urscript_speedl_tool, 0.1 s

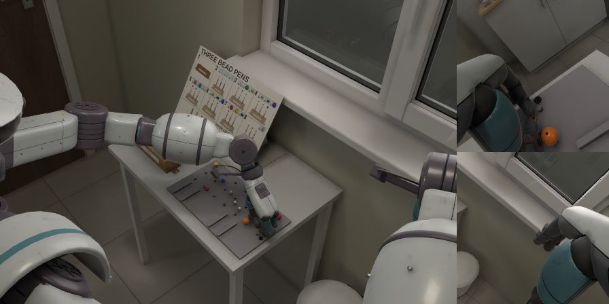R 345 648 507, -1 100 -1, 64 1 77, 119, tips 21 -14 152, 30 130 154, 6 130 155. L 98 1096 871, 3 100 -4, -58 5 81, 0, tips 24 -44 133, 27 -71 135, 9 -54 81. Base. Camera 1823, 0 67 74, 100 0 0

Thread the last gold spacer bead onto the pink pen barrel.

speedl(in_tool([0.000, 0.000, 0.000, 0.00, 0.00, 0.00]), a=5) # right
rq_move(0) # right
set_thumb([0.000, 0.000, 0.000]) # right
set_index([0.000, 0.000, 0.000]) # right
set_middle([0.000, 0.000, 0.000]) # right
speedl(in_tool([0.001, -0.001, -0.030, 0.00, 0.00, 0.00]), a=5) # left
rq_move(255) # left
set_thumb([0.000, 0.000, 0.000]) # left
set_index([0.000, 0.000, 0.000]) # left
set_middle([0.000, 0.000, 0.000]) # left
set_base([0.000, 0.000, 0.00])
